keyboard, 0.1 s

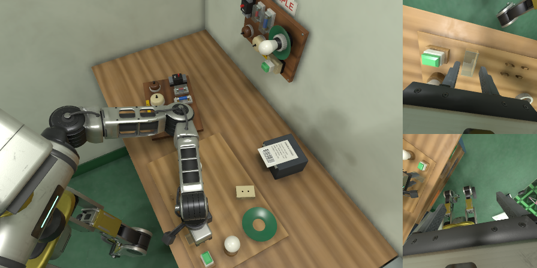R -153 602 -12, 0 100 0, -22 0 -98, 110. L -26 873 256, 0 100 0, -45 0 89, 42. Base. Camera 933, -1 82 57, 100 1 0

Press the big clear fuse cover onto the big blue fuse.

-
